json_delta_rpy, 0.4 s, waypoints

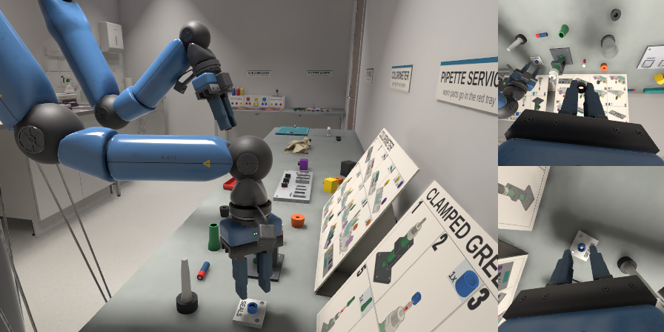R 573 -293 59, 3 -7 -100, -93 -36 0, 33. L 535 24 292, 33 -25 -91, 56 83 -2, 16. Base. Camera 532 -776 414, 7 96 -28, 100 -7 0

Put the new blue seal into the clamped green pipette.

{"right": {"position": {"x": -0.4, "y": 0.3, "z": 0.7}, "rotation": {"roll": 0.0, "pitch": 0.1, "yaw": 0.0}}, "left": {"position": {"x": -23.4, "y": 61.2, "z": 21.2}, "rotation": {"roll": -3.0, "pitch": -6.4, "yaw": 2.7}, "grip": 0.00}, "base": {"forward": -0.1, "left": 0.1, "turn_left": 0.0}}
